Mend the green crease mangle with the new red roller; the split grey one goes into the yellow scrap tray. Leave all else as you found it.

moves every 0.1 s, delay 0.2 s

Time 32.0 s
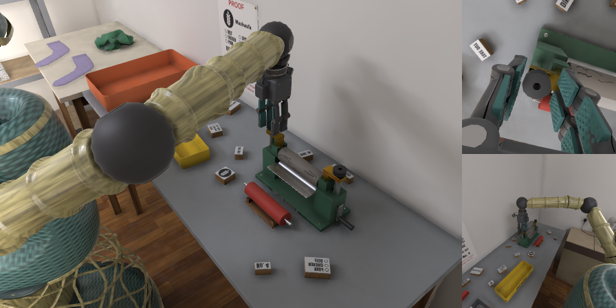C538 R523635458500600500548500412041e463571355

R500500501500554500500
R500500500499554501500
R500499500499555501500
R500499501500555500500
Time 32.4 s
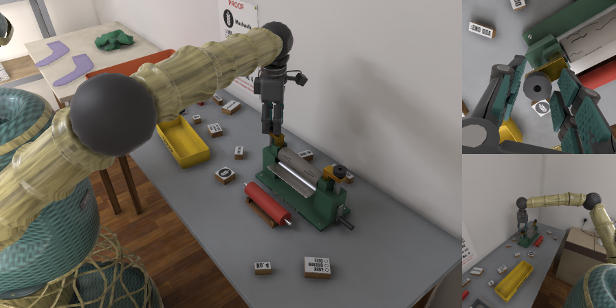C538 R523635458500600500468500405041e457561360

R499499501500554500500
R499499500499554500500
R500500500499546500500
R500500501500535500500
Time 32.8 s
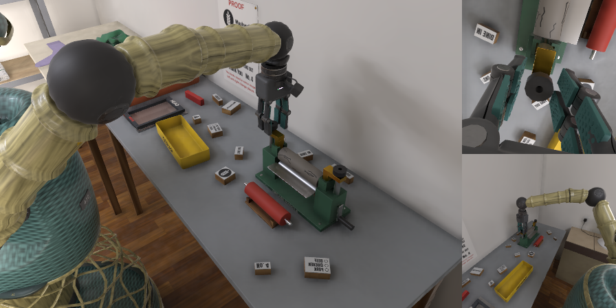C538 R523635458500600500405500469041e448550369

R500500500500520500500
R500499500500508500500
hold
R500500500500500500479
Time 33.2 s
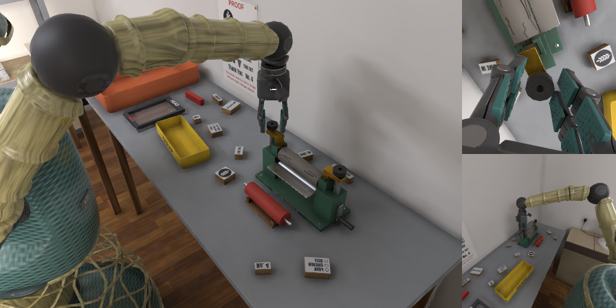C538 R523635458500600500401500512041e444546373

hold
hold
hold
hold
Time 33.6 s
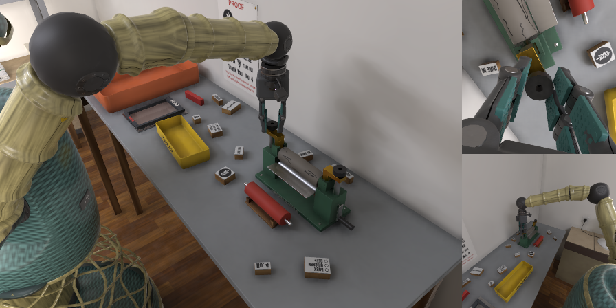C538 R523635458500600500401500514029e444546373

hold
R501500500500488500500
R501500500500475500500
R501500500500462500500
R501500500500452499500
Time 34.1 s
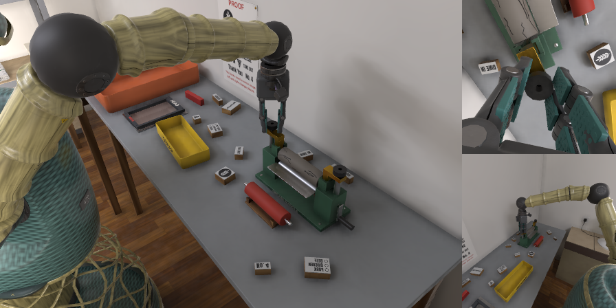C538 R523635458500600500400500507029e445547372

R501500499501447499500
R500500499501447500500
R500500499501446499500
R500500499501446499500
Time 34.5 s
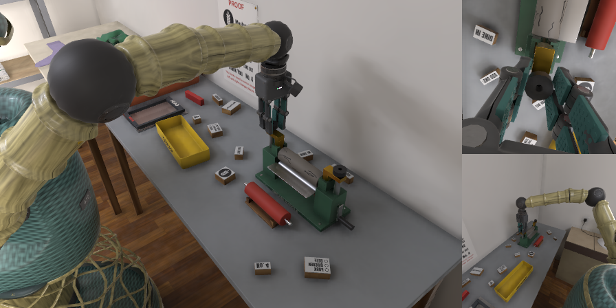C538 R523635458500600499417500444029e452554365

R500500499501447500500
R500500498502447500500
R500500498502446500500
R500500498501446500500
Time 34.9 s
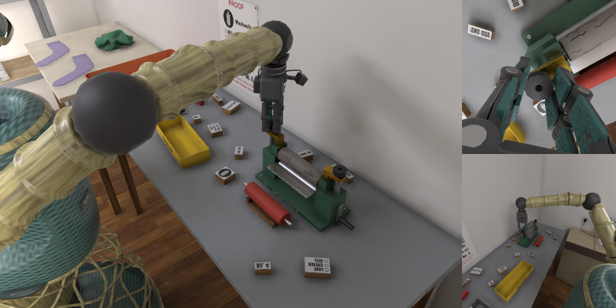C538 R523635459500600499484499401029e458564359

R500500498501446500500
R500500497502446500500
R500500497502447500500
R500500497501447500500
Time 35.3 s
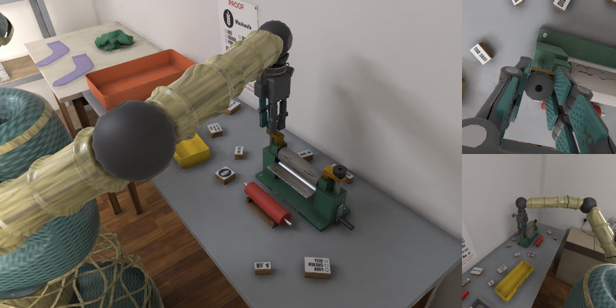C538 R523635459500600499561499421029e464573355

R501500497501446500500
R501500497500446500500
R501500497500447500500
R501500497500447500500
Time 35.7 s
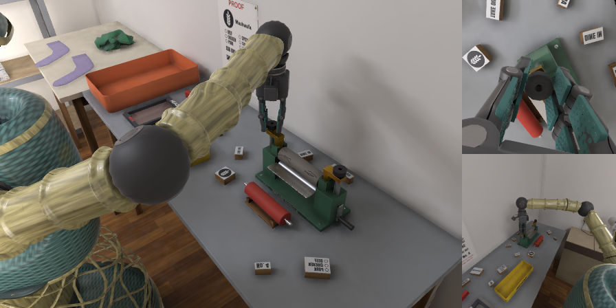C538 R523635459501600500599499489029e468582352

R501500497500446500500
R501500497501446500500
R501500497501447500500
R501500497501448499500
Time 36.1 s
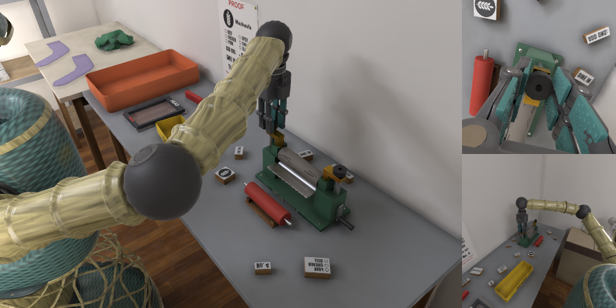C538 R523635459500600500570500572029e472591351

R501500497501450499500
R501500497501450499500
R501500497501449499500
R501500497501449499500
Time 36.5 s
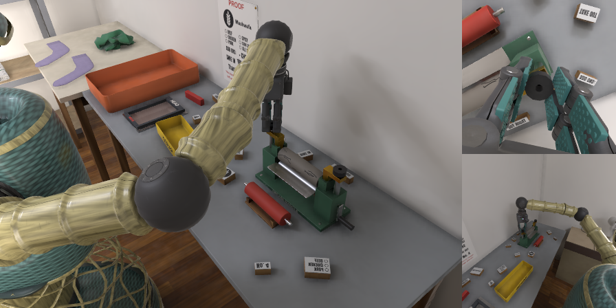C538 R523635459500600499509501600029e474595351

R501500498500457500500
R501500498500467500500
R501498498500480499500
R501495498500492499500
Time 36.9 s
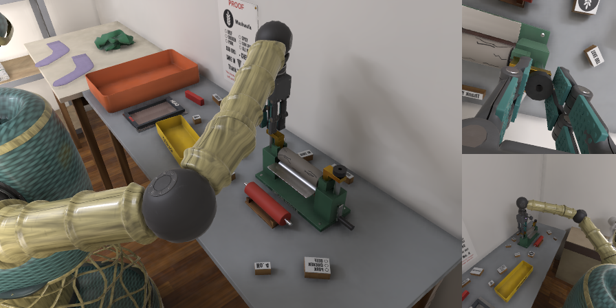C538 R523635459500600500440500580029e476601351

R501494498
R501496498499500500500
hold
hold
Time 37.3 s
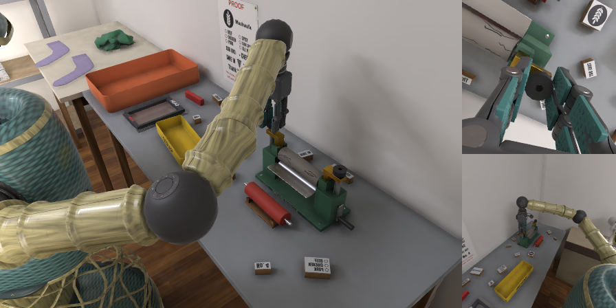C538 R523634459500600501426499567029e476601350

R500490499
R499483501500502499500
R494486514500507500500
R490496529499512500500
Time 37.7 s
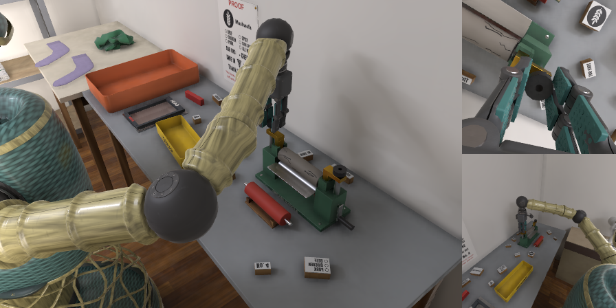C538 R523632458500600500426500567029e476600351

R488503538499516500500
R487507538500517500500
R487513534500518500500
R489520532500518500500
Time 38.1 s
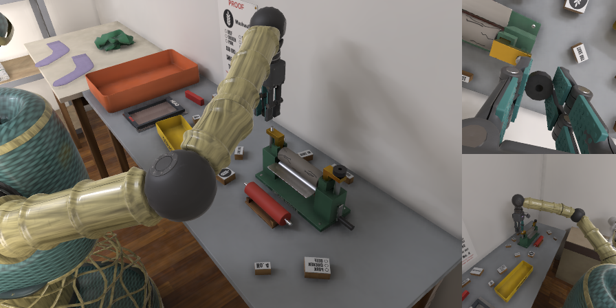C538 R519629469500600499438501579029e476596360

R490525530500517500500
R490528527501517500500
R491532525501518500500
R492533524500518500500
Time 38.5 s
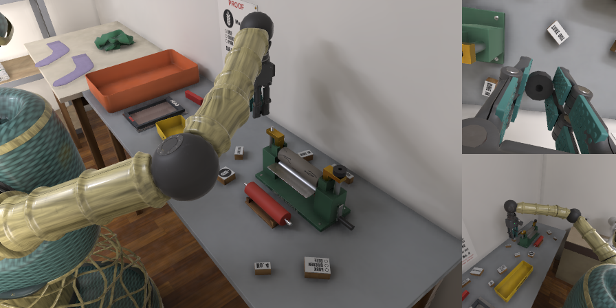C538 R514637483500600499461501592029e477596370

R492534524500518500500e505513517
R492534523500517500500e505515517
R492536521500516500500
R493535518500514500500
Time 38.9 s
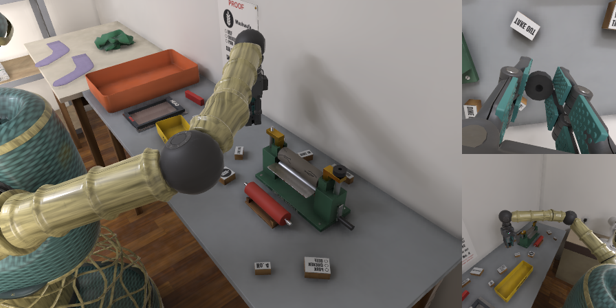C538 R510652494500600500488500599029e479601378

R496530511500508500500
R499526503
R500522499
R500518499
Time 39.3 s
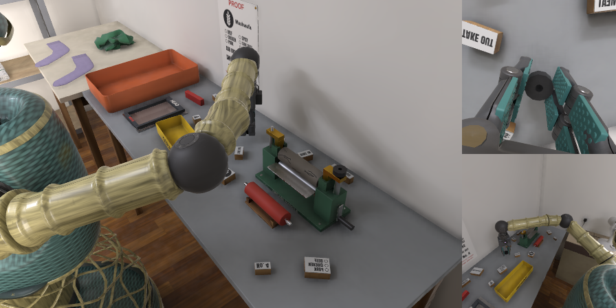C538 R507668501500600499508501600029e480608384

R500510500
hold
R499501500
hold
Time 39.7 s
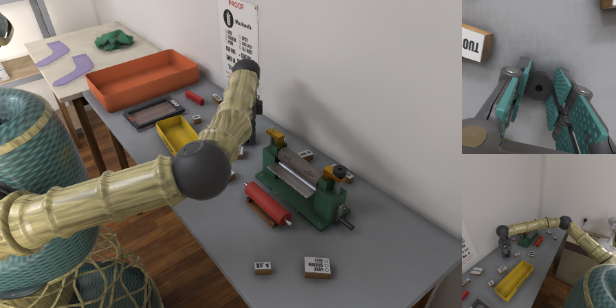C538 R507675501500600500508500600029e481611384

R500501500500500500513
hold
hold
hold
hold
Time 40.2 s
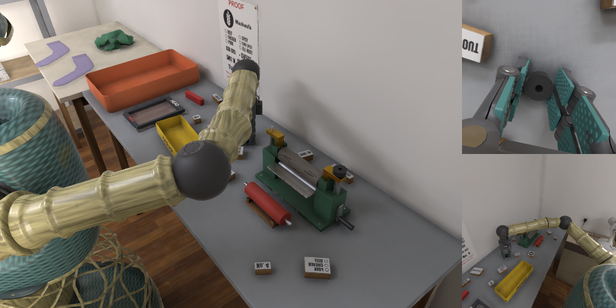C538 R507675501500600500508500600041e481611384

hold
hold
R499487500
R500474499
R502464494500504500500
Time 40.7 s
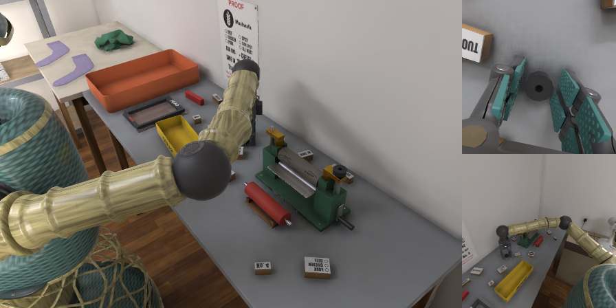C538 R507675501500600500508500600042e481611384

R504461487500509500500
R507460479500514500500
R508464475500517500500
R509467473500518501500
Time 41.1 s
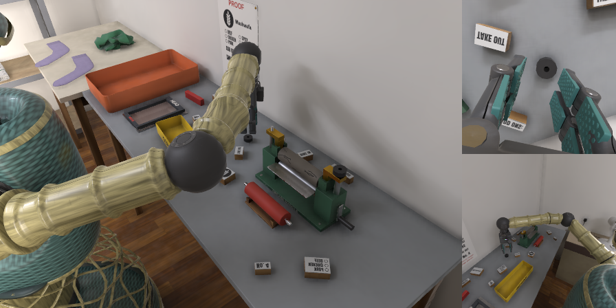C538 R508659497500600500517500599042e479603381

R510467473500518501500
R510467473500518500500
R509468473499518500500
R509469472499518500500
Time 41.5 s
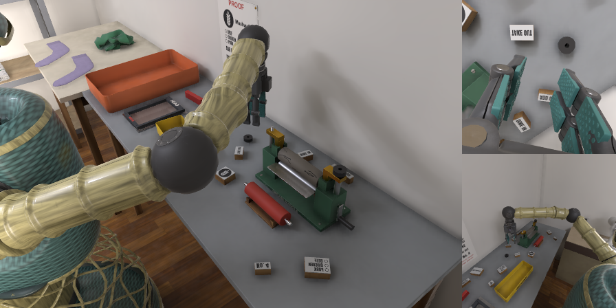C538 R513644485500600501543500590042e476595372

R509473472500517500500
R510478470500518500500
R511484469499518501497
R512496467499517501500
